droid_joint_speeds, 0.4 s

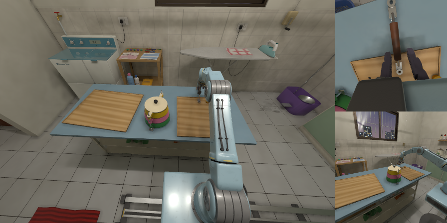R joints 2 61 -4 52 -7 48 -19, 833 -47 103, 45 -2 -89, -1 -100 1, 32. Torso joints 469. Base. Camera 20 188 675, 67 3 -74, 4 -100 0

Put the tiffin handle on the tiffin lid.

[-0.02, 0.08, -0.04, -0.10, 0.00, -0.01, 0.10, 0.56, 0.000, 0.000, 0.000, 0.000]
